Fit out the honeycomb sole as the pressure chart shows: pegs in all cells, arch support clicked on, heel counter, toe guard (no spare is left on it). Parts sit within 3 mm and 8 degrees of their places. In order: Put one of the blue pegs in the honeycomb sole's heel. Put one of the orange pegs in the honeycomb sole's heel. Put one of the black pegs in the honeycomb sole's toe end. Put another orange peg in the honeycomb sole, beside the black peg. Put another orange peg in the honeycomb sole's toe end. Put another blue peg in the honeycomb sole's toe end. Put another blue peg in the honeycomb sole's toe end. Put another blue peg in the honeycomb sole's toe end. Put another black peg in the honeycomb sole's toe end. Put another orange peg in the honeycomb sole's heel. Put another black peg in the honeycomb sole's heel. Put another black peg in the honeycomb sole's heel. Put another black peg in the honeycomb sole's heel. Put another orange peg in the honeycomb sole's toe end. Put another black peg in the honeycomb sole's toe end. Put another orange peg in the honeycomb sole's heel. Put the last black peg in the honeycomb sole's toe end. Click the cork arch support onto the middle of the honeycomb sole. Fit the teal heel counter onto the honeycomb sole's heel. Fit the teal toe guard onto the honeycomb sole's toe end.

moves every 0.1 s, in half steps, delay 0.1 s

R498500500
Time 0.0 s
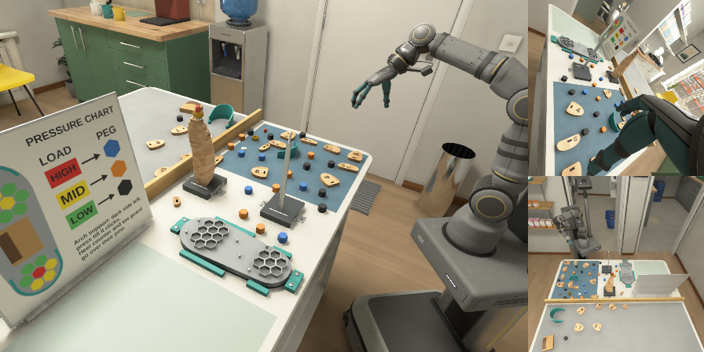C535 R586589480500600500401500484081t513490603i518589604m503590605e661562431

hold
Re502492498
Re503484497
R500502502e505474497
Re505468495
R498502500e507460495
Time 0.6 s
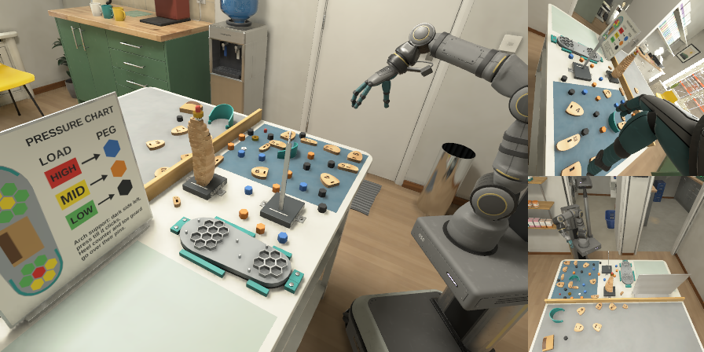C535 R586589480500600500401500485081t513490603i518589604m503590605e662560430

Re508452494
Re507446495
Re505444495
Re505444497
Re503444497
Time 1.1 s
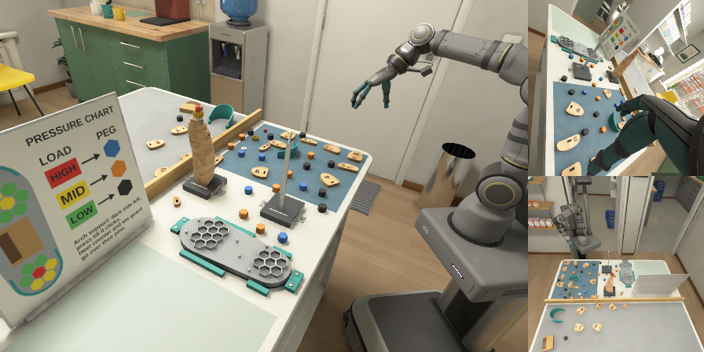C535 R586589480500600500401500484081t513490603i518589604m503590605e663551429

Re502444498
Re502444498
Re500450500
R500498500e500456500
Re500464500
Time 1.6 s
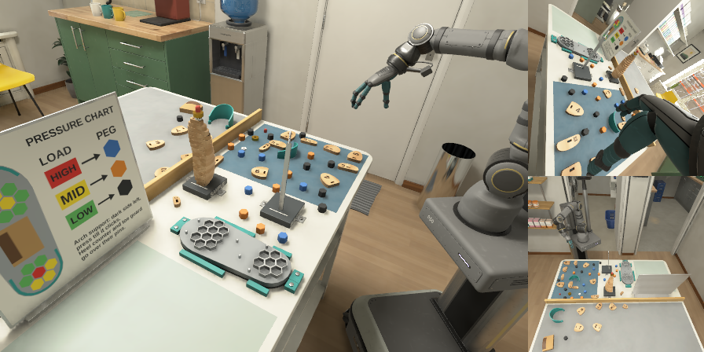C535 R586589480500600500401500484081t513490603i518589604m503590605e663540429

hold
Re500482500
hold
hold
hold
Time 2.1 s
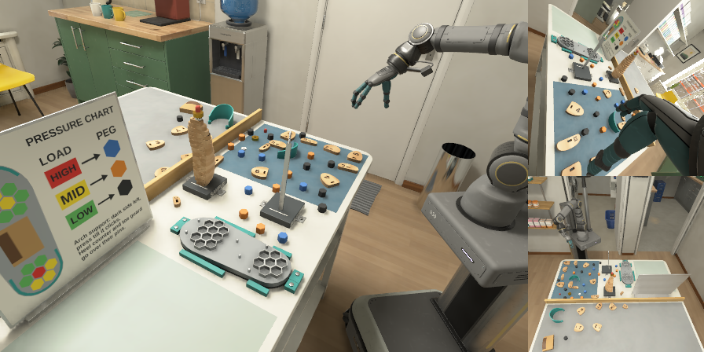C535 R586589480500600500401500484081t513490603i518589604m503590605e663535429

hold
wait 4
Re506500508
hold
hold
Re512500511
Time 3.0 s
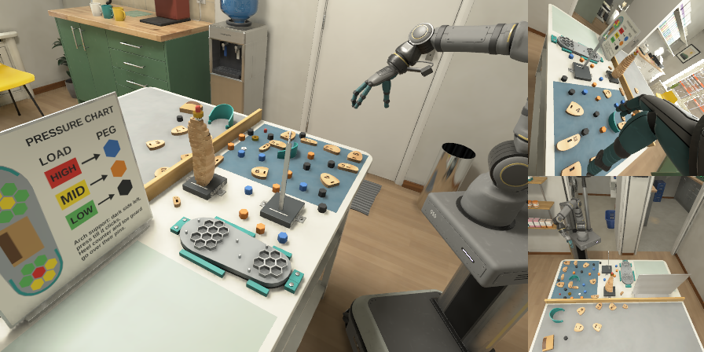C535 R586589480500600500401500484081t513490603i518589604m503590605e664535430

hold
Re517502516
hold
R498500500e521504523
Re526504528
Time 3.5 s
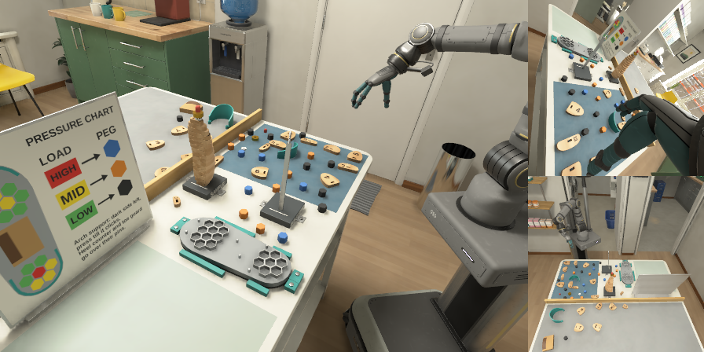C535 R586589480500600500401500484081t513490603i518589604m503590605e666535432

Re536506539
Re541510548
Re547516558
Re547522564
R498500498e547526564
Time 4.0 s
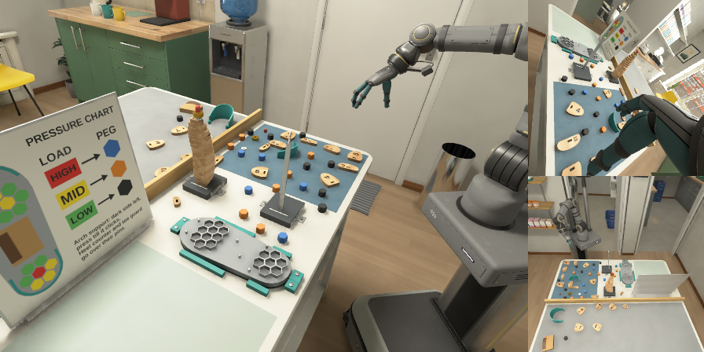C535 R586589480500600500401500484081t513490603i518589604m503590605e673536439

R498498481e540520542
R499494459500502500500e536512512
R501490422500506502500e544506485
R504484390499510504500
R507482368500516508500
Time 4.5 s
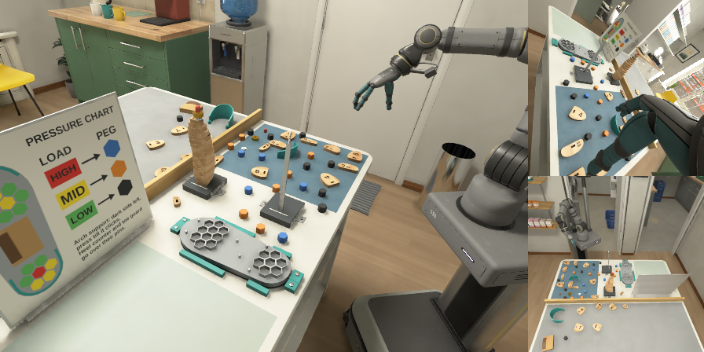C535 R586588473499600500401499486081t513490603i518589604m503590605e681540445

R510482357500522510500
R508482352500526510500
R509482350500528510500
R507482350499528512500
R507482348499528512500
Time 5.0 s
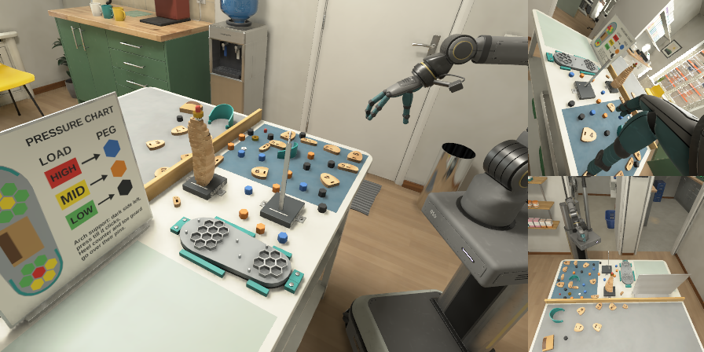C535 R588584445493600501400493502081t513490603i518589604m503590605e693542436

R507482348499528512500
R507482348499528512500
R507482348501528513500
R507484348501528513500
R507484348502530511500e489498450
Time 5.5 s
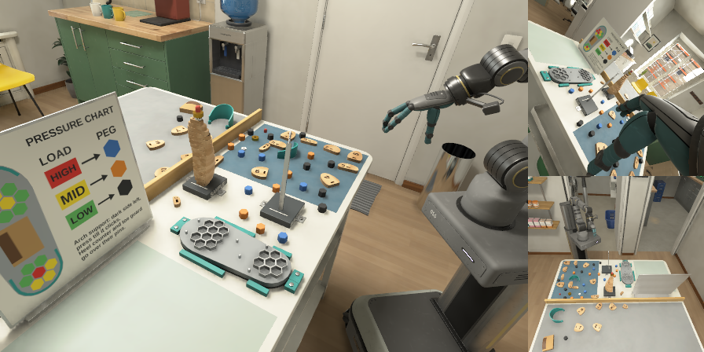C535 R589580416485599504403484521081t513490603i518589604m503590605e699544424

R507484348502528511500e476492454
R507482348501528513500
R507482348503528513500
R507482348503528513500e436482447
R507484348504528511500e420480447
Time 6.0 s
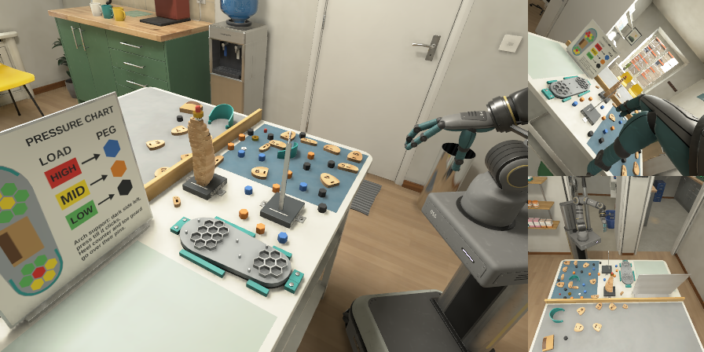C535 R590577387478597511411476539081t513490603i518589604m503590605e695542413

R506482352502524511500e413486440
R507480358502520509500e427504422
R508482375501514506500e449520415
R506488393e465530416
R504494419
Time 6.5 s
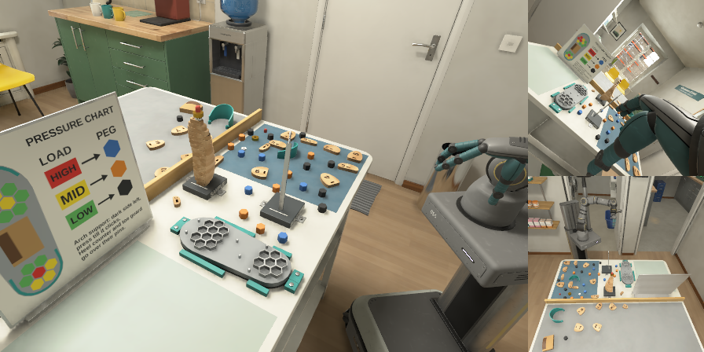C535 R591573362474595517419469550081t513490603i518589604m503590605e681541400

R501498443
R499500467
hold
hold
hold
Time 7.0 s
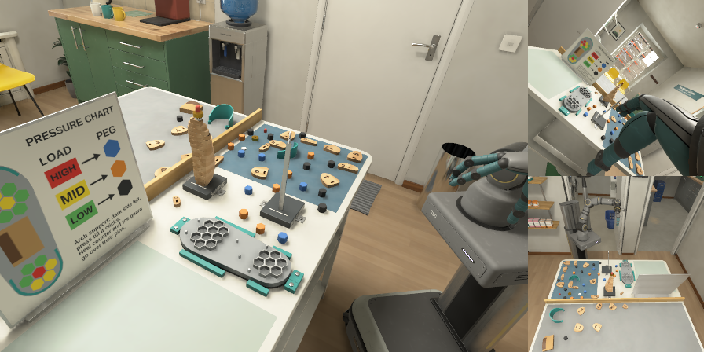C535 R592572350474595517420469551081t513490603i518589604m503590605e678546390

hold
hold
hold
R497498503
R497498505
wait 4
Ri499500500m500494500
Ri498500500m500472495
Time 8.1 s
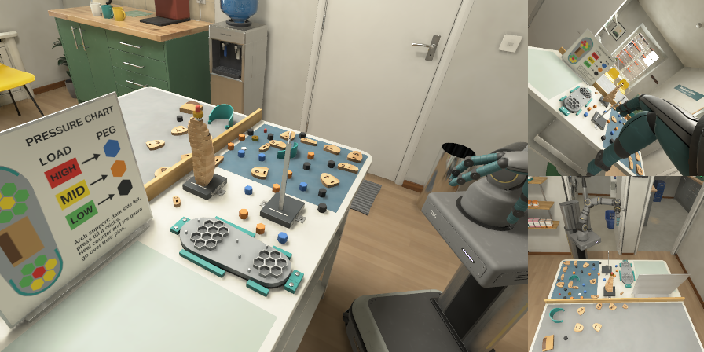C535 R592572350474595517420469551081t513490603i518589604m503589605e677546390

Ri496500500m501453477
Ri496500500m502456463
Rm503475466
hold
Rm500498493
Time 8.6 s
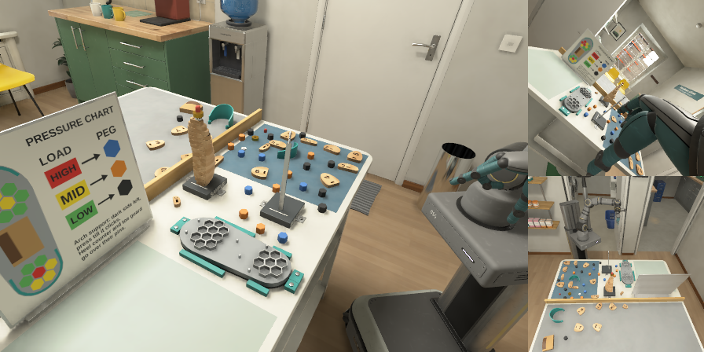C535 R592572350474595517420469551061t513490603i513588604m505537569e677546390

Rm500500495
hold
B502505497
B506512491
B511521485
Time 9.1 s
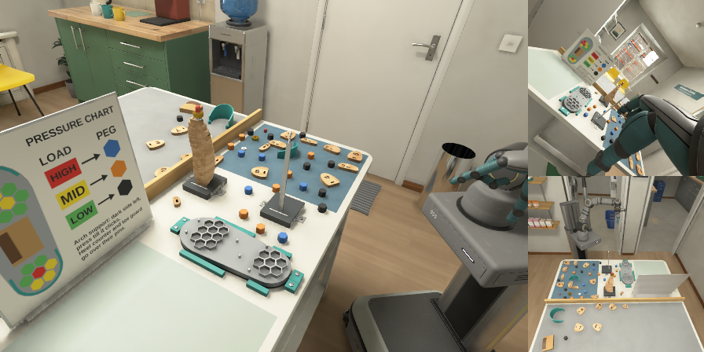C535 R592572351474595517420469552060t513489603i513588604m505537563e677546390

B515530480
B519538474
B522545469
B525551465
B528556461
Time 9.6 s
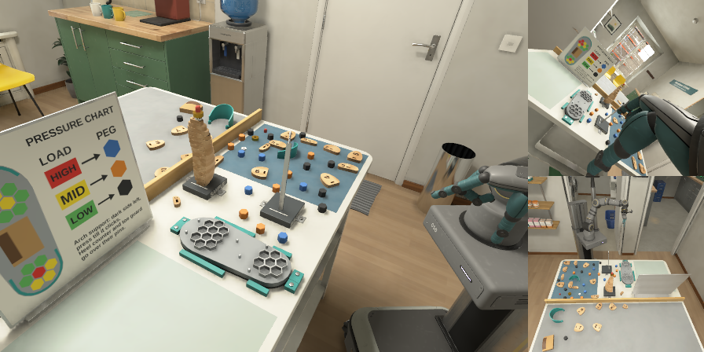C535 R578572338476595519425469559060t513489603i513588604m505537562e668546372

B531559458
B532561457
B532562457
B532562457
B531560458
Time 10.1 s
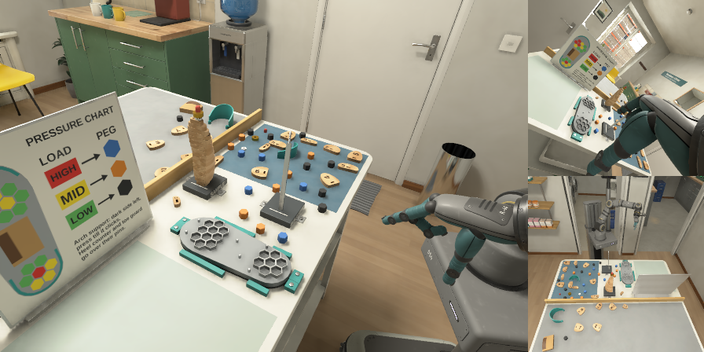C535 R552572321479595523435469570060t513489603i513588604m505537562e648546342

B529557460
B527553463
B524548466
B521541471
B517534476
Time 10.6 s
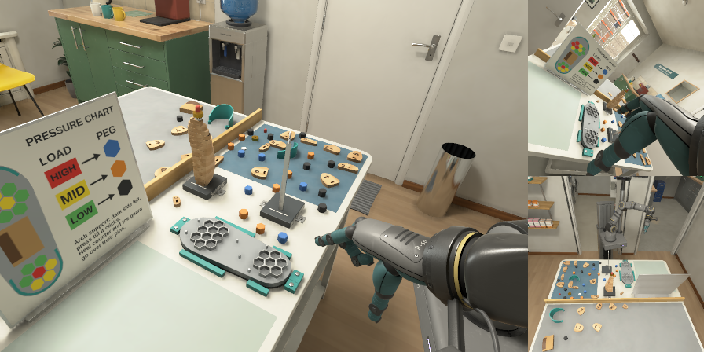C535 R528572310483595525446469578060t513489603i513588604m505537562e624545316

B513526482
B508517488
B504507495
hold
R501498504
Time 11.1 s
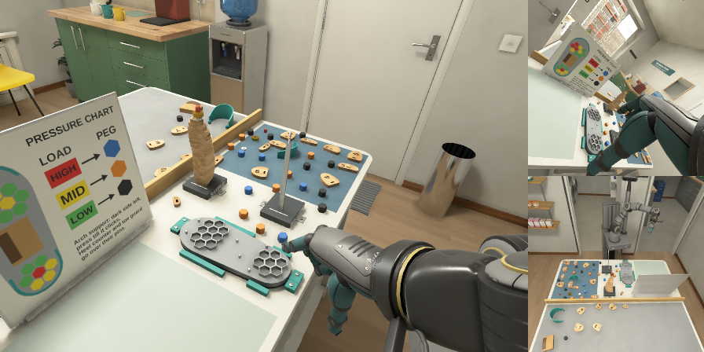C535 R519572307484595526449469581060t513489603i513588604m505537562e614545307

hold
hold
hold
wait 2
R497490505502500502500
R495474511503498507500
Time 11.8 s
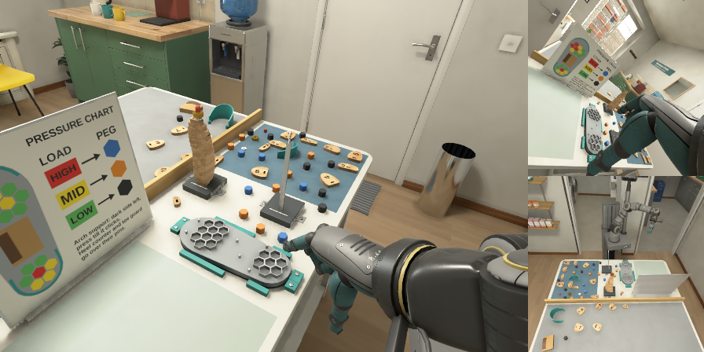C535 R519572307484595526449469581060t513489603i513588604m505537562e614546307

R491450521505496513500
R489424532508494520500
R488396546513492525500
R495382548512492529500
R510388537502494527500
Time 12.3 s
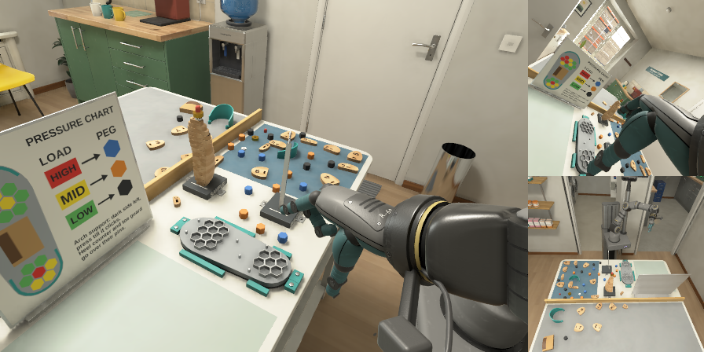C535 R517559312473591530451460577060t513489603i513588604m505537562e615544309

R527402525489496522500
R537418518480496518500e531476554
R539430519474496515500e528474566
R534444524471496512500e518472574
R524458528468498505500e508474576
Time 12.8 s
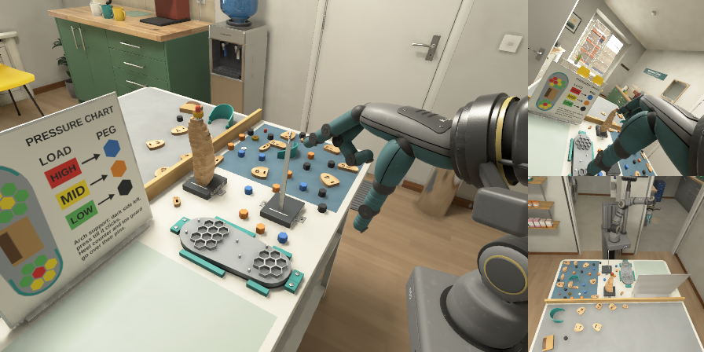C535 R522541316459589521454460579060t513489603i513588604m505537562e621540318

R511476531467498501500e493478576
R500494529468500495500e480482573
R488514526472500490500e464486568
R476534515477502485500e452490559
R468552505482502480500e440494546
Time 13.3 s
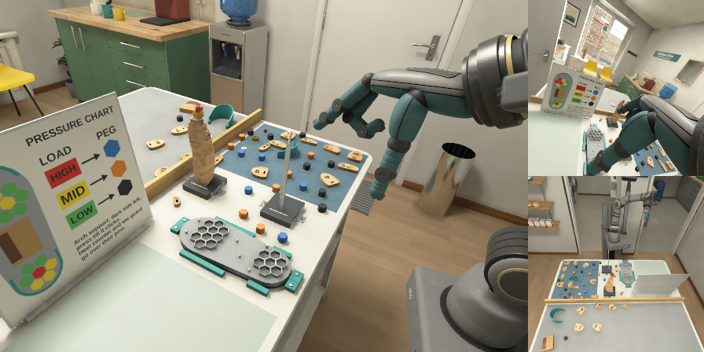C535 R524538321459591501453478585060t513489603i513588604m505537562e621536332

R461568489489502477500
R460580477495502474500
R463586463502502474500e427510498
R469590454507502477500e430514484
R476590443513502478500e438516468
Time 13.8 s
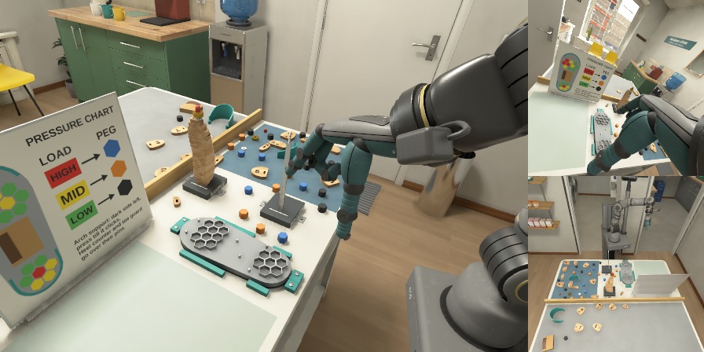C535 R517552318474596496452490587060t513489603i513588604m505537562e608535339

R483588437518502482500e444520457
R491580432521500486500e454520449
R498572434525500489500e463522445
R504562435526498494500e473522445
R507554440525498497500e482520445
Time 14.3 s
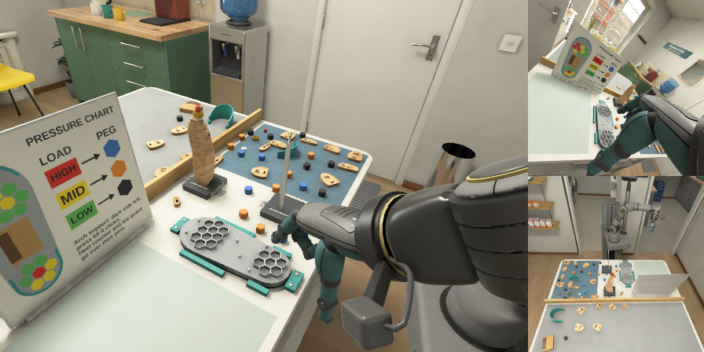C535 R515568306485598509452484586060t513489603i513588604m505537562e597539331

R510544447523498499500e489520448
R512534454520498500500e494516454
R513526462516498502500e498514463
R510518472514498503500e500512471
R506512481e500508480
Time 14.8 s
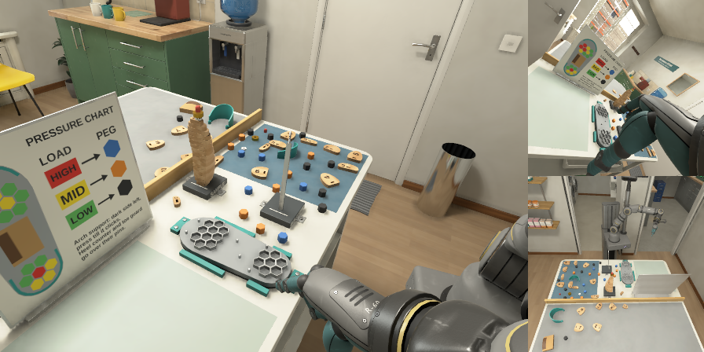C535 R517576296485596523451472582060t513489603i513588604m505537562e595543322

R504506491
R501504496502500500500
hold
hold
R500498502
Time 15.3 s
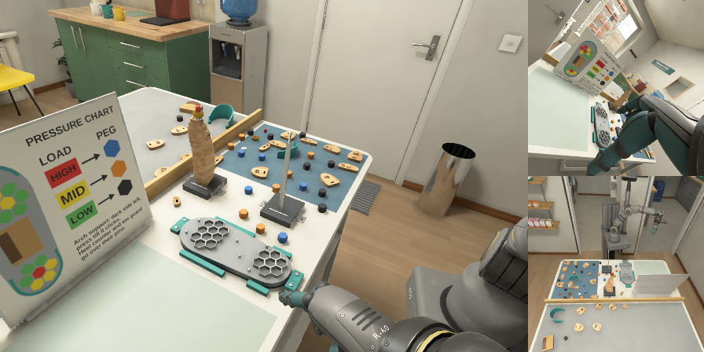C535 R518577294484595526450469581060t513489603i513588604m505537562e595544319

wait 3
Rt500503501i500497501
Rt500509501i500491501
Rt500511501i500488501
Rt500512500i500490500
Rt500511500
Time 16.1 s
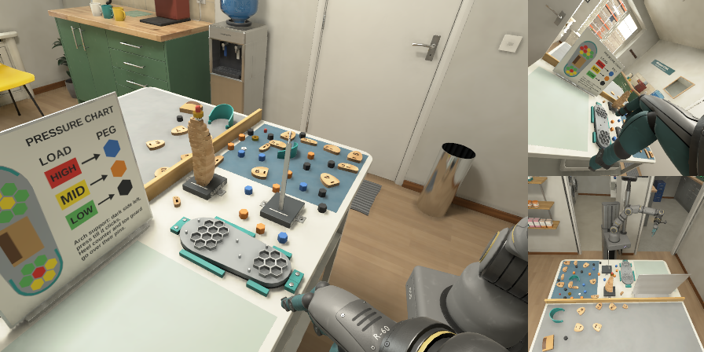C535 R518577294484595526450469581048t513497605i513579607m505537562e595544319

Rt500512500i500494499
Rt500512500i500490500
Rt500505500i500490500
Rt500503500i500496500
Rt500502500i500497500
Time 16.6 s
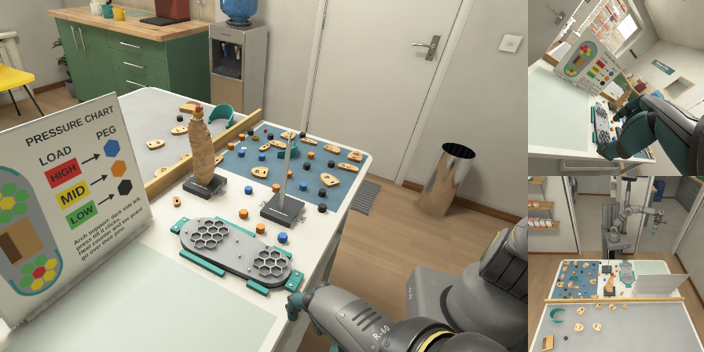C535 R518577294484595526450469581026t513513605i513566606m505537562e595544319

Rt500503500
Ri500495499
Rt500509499i500489498m500500498
Rt500501500i499500500m500499500
hold
Ri500506501m500500501
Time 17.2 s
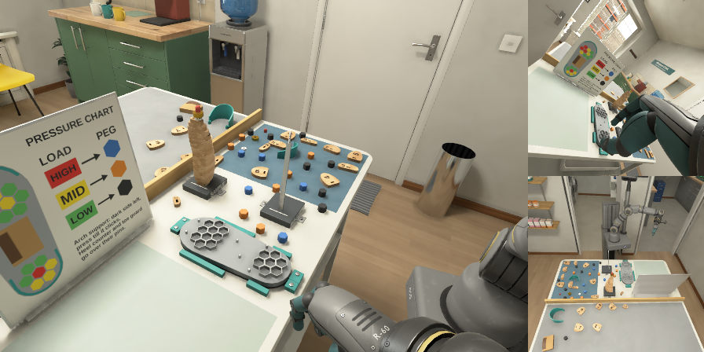C535 R518577294484595526450469581015t513519604i513557605m505537561e595544319

hold
hold
R492506519
R483514539500498500500
R468524571498494500500
R455534599497488497500
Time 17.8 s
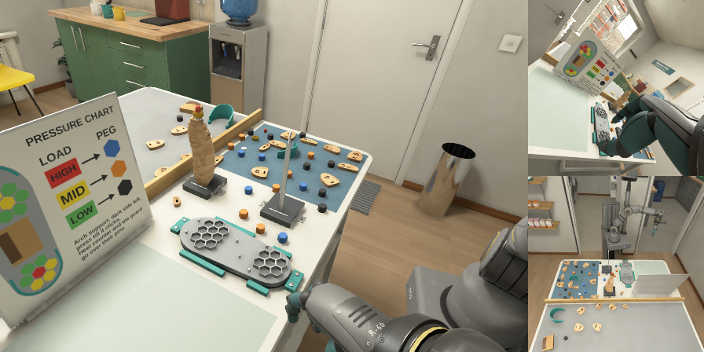C535 R517578296484595526450469581021t513516605i513563606m505537562e595543320

R445540617493480494500
R441544626489474493500
R440546630490472492500
R440546632490470492500
R440548632490470492500
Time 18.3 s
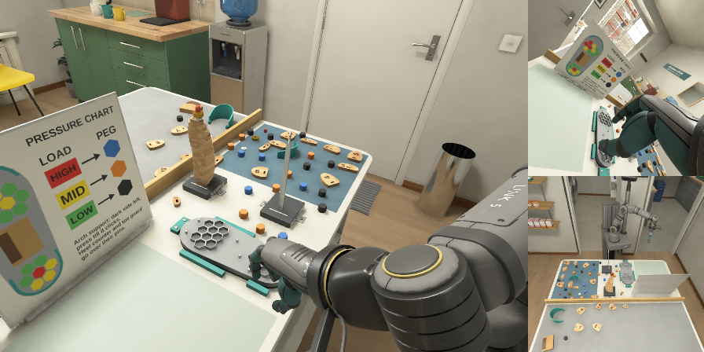C535 R507586316484597520440474575021t513516605i513563606m505537562e599539330

R440548632488468491500
R445548635490468492500
R451548637490468492500
R461548639492468490500
R468550642492468490500
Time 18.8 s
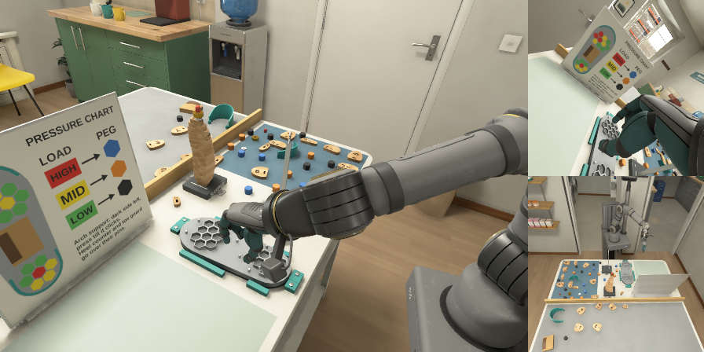C535 R496596341488599511424484563021t513516605i513563606m505537562e599538337

R478550643492470490500
R486552644492470490500
R492552644492470490500
R494552644494470490500
R495550640496472491500
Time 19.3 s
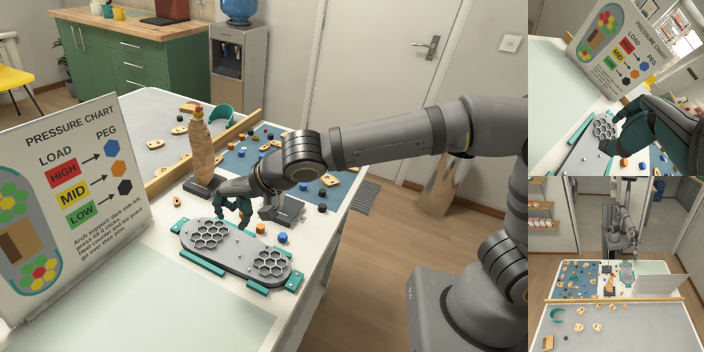C535 R492606368495600503411494546021t513516605i513563606m505537562e593539345

R497550634495474493500
R498544618497482495500
R500538600498488498500
R499528576
R500520553
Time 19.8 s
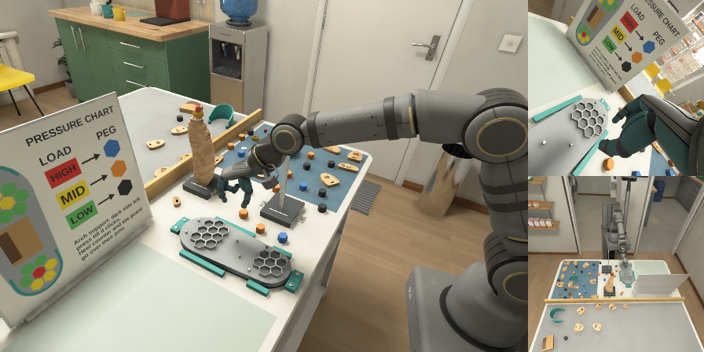C535 R492615392500600500405500532021t513516605i513563606m505537562e586545358

R499512533500498500500
hold
hold
hold
hold
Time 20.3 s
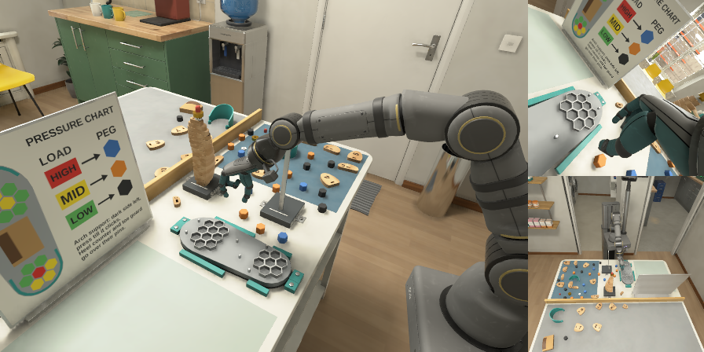C535 R491618399500600500405500531021t513516605i513563606m505537562e585547362

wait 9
R500500498
hold
hold
hold
hold
R500500498498502500500
R503502488495506497500
R506508475490510492500
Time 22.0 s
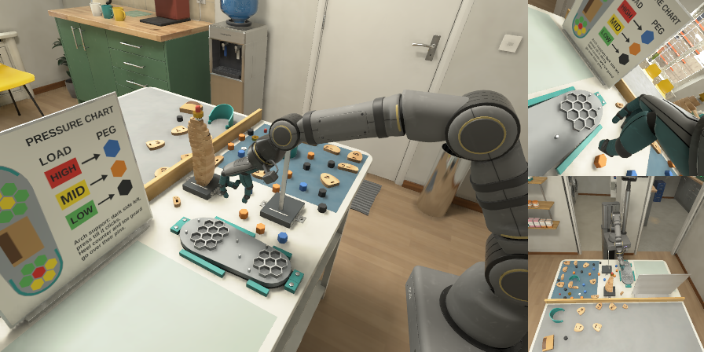C535 R491618399500600500405500531021t513516605i513563606m505537562e585547362

R512512457485518486500e497498487
R517518442480526481500e498498483
R524520431479536477500e497496479
R527520426479546475500e496496472
R533518425484556472500e495494468
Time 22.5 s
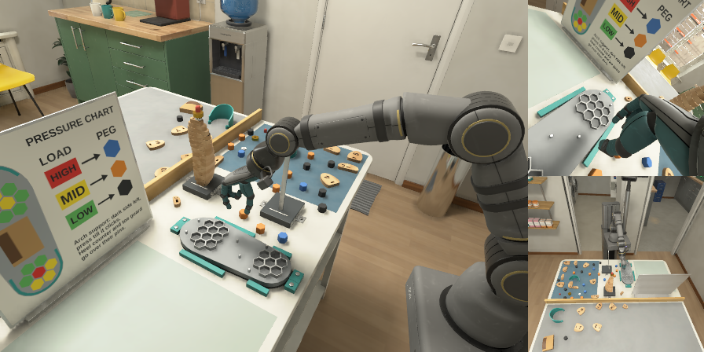C535 R494621390508599489410512542021t513516605i513563606m505537562e584546359

R538516429488566471500e495494466
R543514436496574472500e496494464
R543508444505580477500e498496465
R541500454516582483500e500496465
R538492466525582491500e500496465
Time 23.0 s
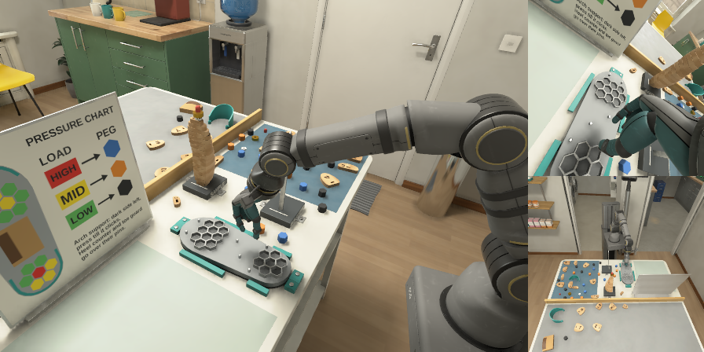C535 R502624376518595476439530574021t513516605i513563606m505537562e583545353

R534486477531578499500e501496467
R528480486534572505500e501496469
R523476491535564510500e502496474
R517476496532554513500
R513476497528544514500
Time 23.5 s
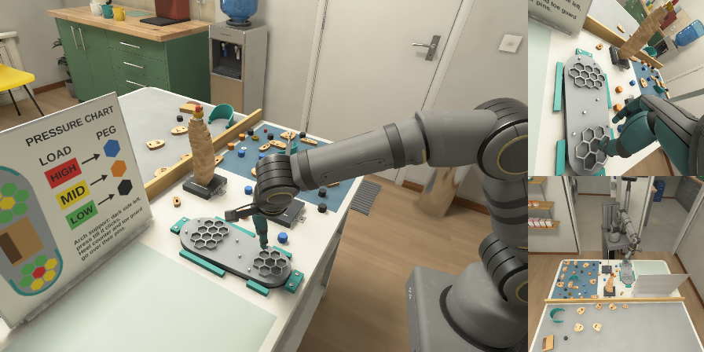C535 R508621371509599487485515598021t513516605i513563606m505537562e584544347

R510482500522532513500
R506486499
R504494501507510504500
R502496502504504501500
hold
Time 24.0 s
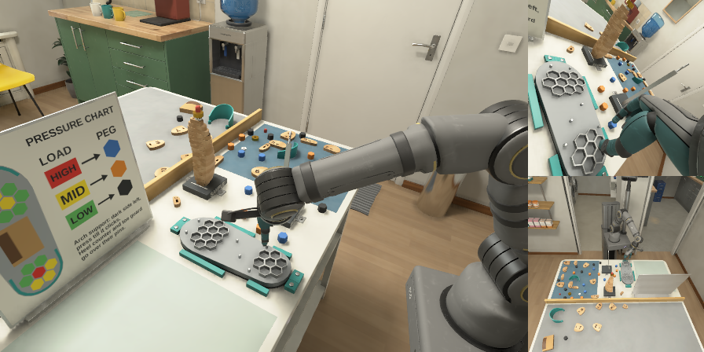C535 R509618371500600499505501600021t513516605i513563606m505537562e584544344

hold
hold
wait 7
R509502516500498500500
R519506535500494500500
R536512568500484500500
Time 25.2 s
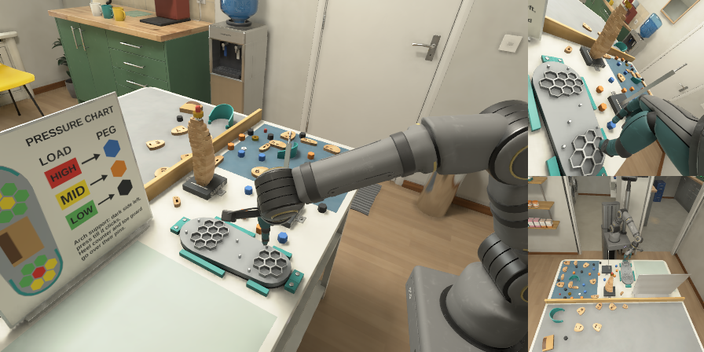C535 R510618372500600500505500600021t513516605i513563606m505537562e584544344

R547518591500476500500
R553534600500468500500
R552552596500468500500
R541566573500472500500
R528570549500478500500
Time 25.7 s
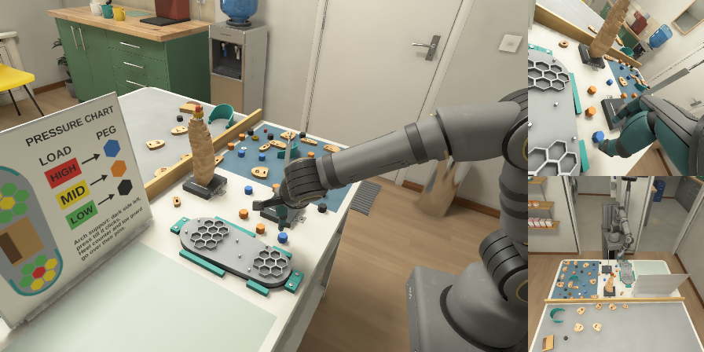C535 R519624389500600500488500599021t513516605i513563606m505537562e591540347

R516560528
R509548514500492500500
R505530507
R502516502
hold
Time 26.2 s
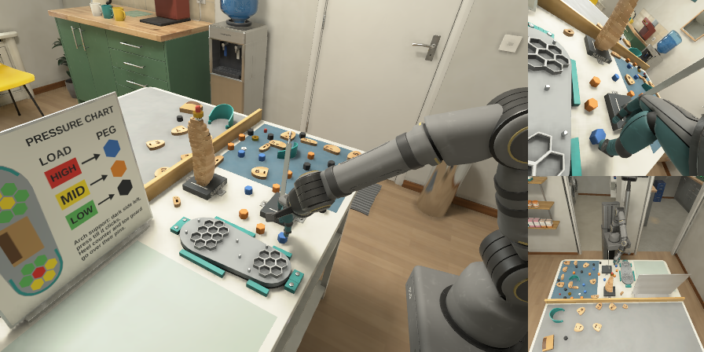C535 R522634393500600500480500598021t513516605i513563606m505537562e590541349

hold
hold
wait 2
R500502500500512500500
R500506500500524500500
R500508500500532500500
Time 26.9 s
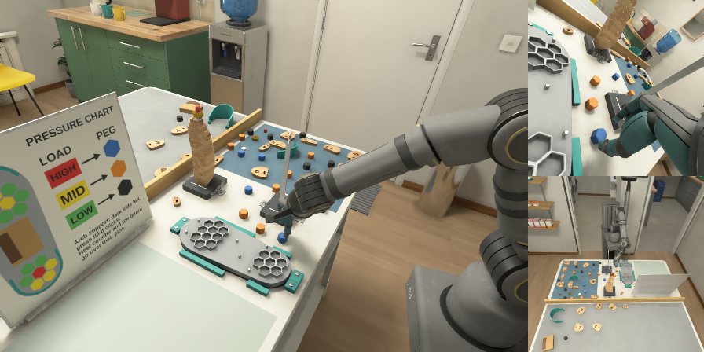C535 R522635393500600500483500598021t513516605i513563606m505537562e589541349

R500510500500536502500
R500510500500538502500
R500512500500538500500
R500514500500528500500
R500516500
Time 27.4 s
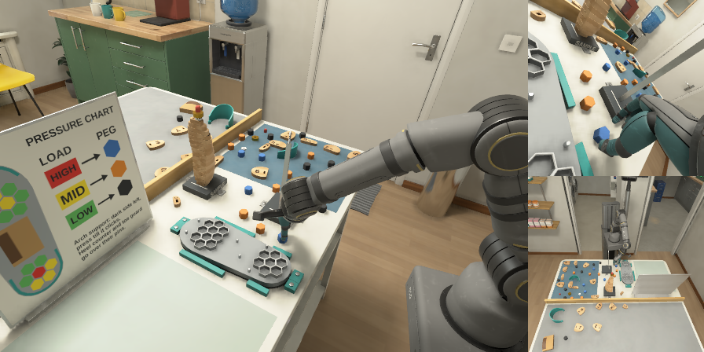C535 R522637393500600500507500600021t513516605i513563606m505537562e584544349

R500520500
R500520500t500504500i500497500
R500520502t500506500i500491500
R500516502i500493500
R500510502t500505500i500494500
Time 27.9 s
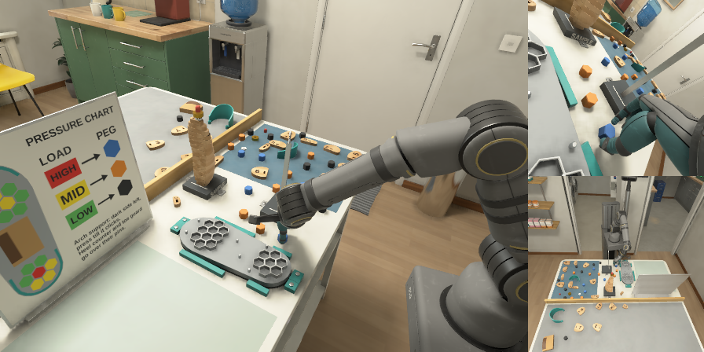C535 R522641393500600500511500599014t513520605i513558606m505537562e581546349

Rt500504500i500495500
Rt500504500
Rt500502499i500496499
Rt500506498i501493497m500500499
Rt501510497i502489496m500500497
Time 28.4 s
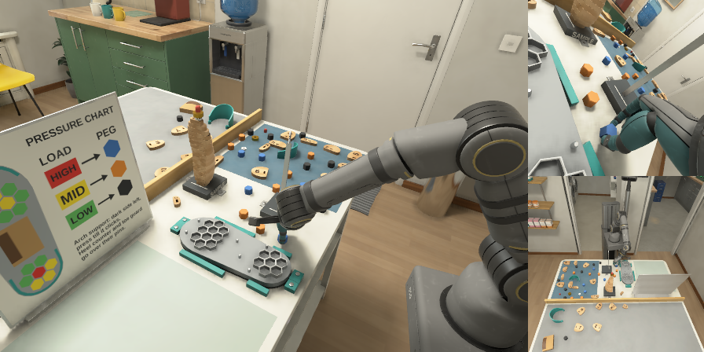C535 R522642393500600500511500599009t513523605i513553606m505537562e581546349

Rt501511497
Rm500500497
Rm500500497
hold
R500496500
R500482500m500500497
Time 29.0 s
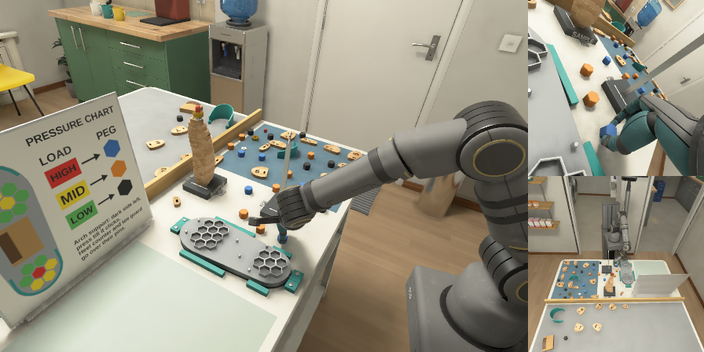C535 R522642393500600500511500599009t513524604i513553605m505537557e581546349

R500464500
R499436496498492500500
R496414491498484500500m500500498
R494410480500472500500
R490420469500462500500
